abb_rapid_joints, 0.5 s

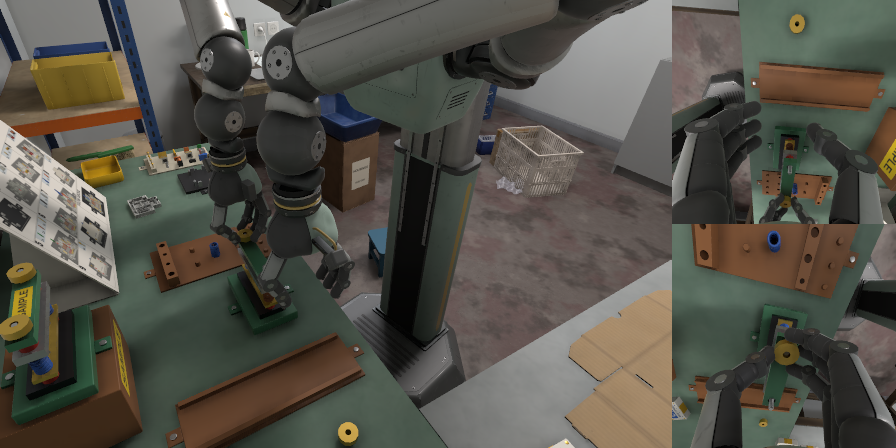R joints 119 5 -128 105 -50 21 2, 472 -16 138, -3 -1 -100, -100 -9 4, 23, tips 0 -18 144, 23 10 144, 0 22 147, -23 8 144. L joints 122 36 -128 110 -66 19 -33, 499 220 182, -4 1 -100, 98 -21 -4, 52, tips 0 36 145, 23 -34 146, 0 -34 147, -23 -34 146. Torso joints 742. Base. Camera 750 564 600, -54 -61 -58, -75 66 0
T_ROB_R: MoveAbsJ [118.8,4.9,-128.1,104.7,-49.6,21.4,2.1], vmax, fine, tool0;
T_ROB_R: g_MoveTo 22.8;
T_ROB_R: Set_thumb [0.0,-18.1,144.3];
T_ROB_R: Set_index [23.0,9.8,143.7];
T_ROB_R: Set_middle [0.0,22.3,147.4];
T_ROB_R: Set_ring [-23.0,8.1,143.5];
T_ROB_L: MoveAbsJ [121.7,36.2,-127.7,110.4,-66.4,19.0,-33.0], vmax, fine, tool0;
T_ROB_L: g_MoveTo 52.3;
T_ROB_L: Set_thumb [0.0,35.8,145.1];
T_ROB_L: Set_index [23.0,-34.2,146.3];
T_ROB_L: Set_middle [0.0,-34.1,146.5];
T_ROB_L: Set_ring [-23.0,-33.7,146.1];
Set_torso [742.3];
Set_base [0.0,0.0,0.0];

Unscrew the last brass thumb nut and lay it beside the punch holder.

T_ROB_R: MoveAbsJ [123.1,0.2,-132.6,105.9,-44.4,22.4,-61.9], vmax, fine, tool0;
T_ROB_R: g_MoveTo 8.7;
T_ROB_R: Set_thumb [0.0,-11.6,142.6];
T_ROB_R: Set_index [23.0,14.0,145.5];
T_ROB_R: Set_middle [0.0,11.4,144.5];
T_ROB_R: Set_ring [-23.0,12.7,145.2];
T_ROB_L: MoveAbsJ [121.7,36.2,-127.6,110.4,-66.5,19.1,-32.9], vmax, fine, tool0;
T_ROB_L: g_MoveTo 53.0;
T_ROB_L: Set_thumb [0.0,36.2,145.1];
T_ROB_L: Set_index [23.0,-34.6,146.3];
T_ROB_L: Set_middle [0.0,-33.7,146.6];
T_ROB_L: Set_ring [-23.0,-34.0,146.1];
Set_base [-0.3,-0.1,0.0];
